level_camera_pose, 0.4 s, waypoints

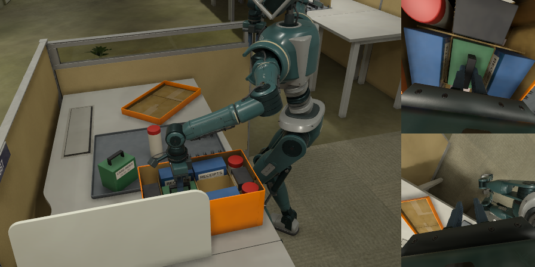R 249 630 1847, -1 100 1, 88 1 -47, 26. L -106 816 958, -1 100 -2, -24 1 97, 16. Base. Camera 949, -2 53 85, 100 4 0
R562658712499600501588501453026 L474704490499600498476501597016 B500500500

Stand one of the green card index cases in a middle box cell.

L474704490499600498476501597030
